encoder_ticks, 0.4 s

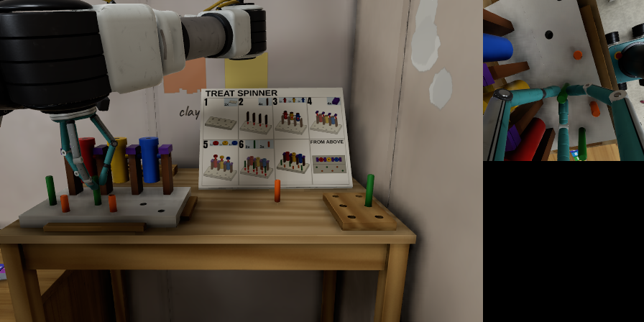R joints 107 31 -92 131 -86 94 144, 334 -63 76, 12 -10 -99, -70 70 -16, 10, tips 0 -11 198, 9 5 199, -10 6 199. Torso joints 281. Camera -298 -439 287, 97 9 -24, 9 -100 -1
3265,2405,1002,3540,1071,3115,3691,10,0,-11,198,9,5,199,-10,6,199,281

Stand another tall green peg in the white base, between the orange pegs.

3270,2407,1008,3539,1081,3119,3688,15,0,-14,198,12,7,199,-13,7,199,281
